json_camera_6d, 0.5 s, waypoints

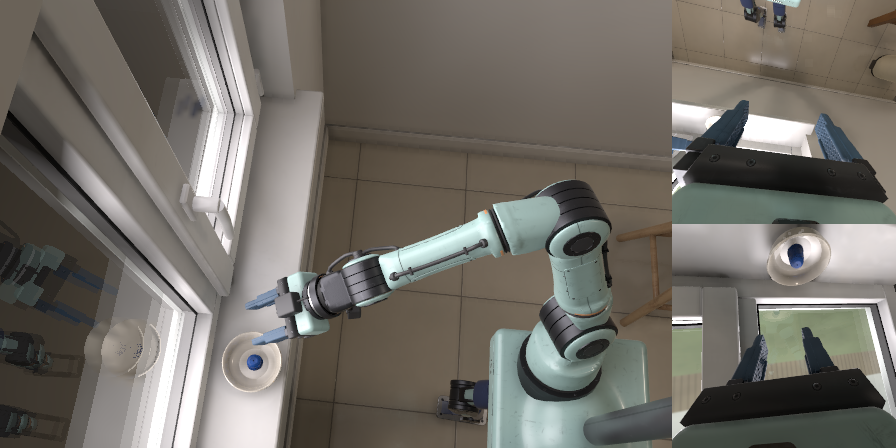R -126 162 1077, -78 36 52, 22 93 -30, 49. L 62 396 867, 0 34 94, -11 93 -34, 94. Camera 2220, 0 -34 -94
{"right": {"position": [-0.126, 0.162, 1.077], "rotation": [0.591, 0.119, 0.798, 0.224, 0.926, -0.303], "gripper": 0.049}, "left": {"position": [0.062, 0.396, 0.867], "rotation": [0.994, 0.101, -0.037, -0.108, 0.934, -0.342], "gripper": 0.094}}

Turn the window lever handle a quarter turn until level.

{"right": {"position": [-0.107, 0.061, 0.976], "rotation": [0.422, 0.332, 0.844, -0.101, 0.942, -0.319], "gripper": 0.055}, "left": {"position": [0.062, 0.396, 0.867], "rotation": [0.994, 0.099, -0.038, -0.106, 0.934, -0.342], "gripper": 0.094}}
